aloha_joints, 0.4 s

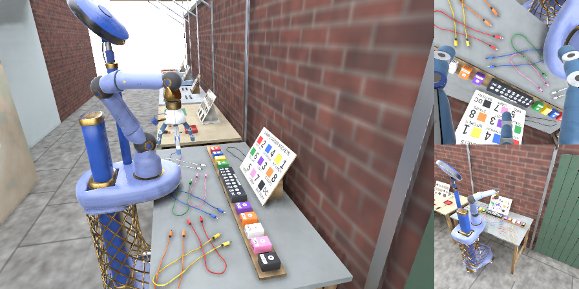R joints -23 -31 -56 108 -25 90 -119, 205 -260 1220, 0 0 -100, 0 100 0, 142, tips 0 -82 147, 71 41 147, -71 41 147. Torso joints 577. Base. Camera 155 -1256 1618, 20 90 -38, 97 -22 -2
[-0.405, -0.541, -0.982, 1.883, -0.443, 1.579, -2.078, 1.00, 0.000, -0.082, 0.147, 0.071, 0.041, 0.147, -0.071, 0.041, 0.147, 0.577, 0.000, 0.000, 0.000]

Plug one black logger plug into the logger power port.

[-0.403, -0.543, -0.979, 1.884, -0.443, 1.580, -2.077, 1.00, 0.000, -0.082, 0.147, 0.071, 0.041, 0.147, -0.071, 0.041, 0.147, 0.577, 0.059, 0.007, -0.023]
